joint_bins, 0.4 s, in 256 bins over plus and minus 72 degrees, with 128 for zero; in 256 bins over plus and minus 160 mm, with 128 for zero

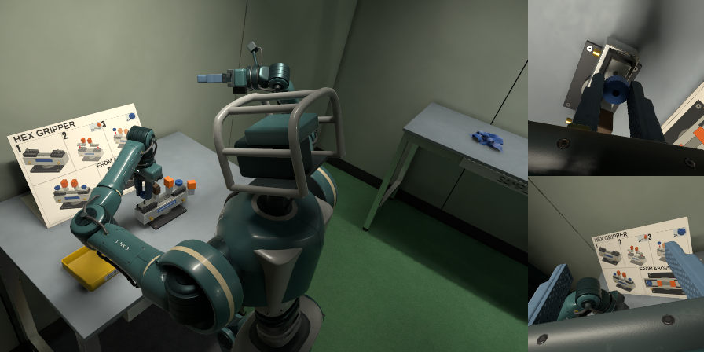R joints 83 59 -22 123 -103 81 51, 439 -226 492, 87 42 -24, 35 -89 -31, 95. L joints 81 2 -69 71 -106 106 164, 500 -32 130, 0 -1 -100, 99 17 0, 25. Torso joints 388. Base. Camera -244 567 916, 39 -71 -58, -80 -57 16

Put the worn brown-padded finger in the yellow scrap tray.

132 114 105 136 120 151 148 96 151 154 112 159 152 121 118 36 128 128 128 128
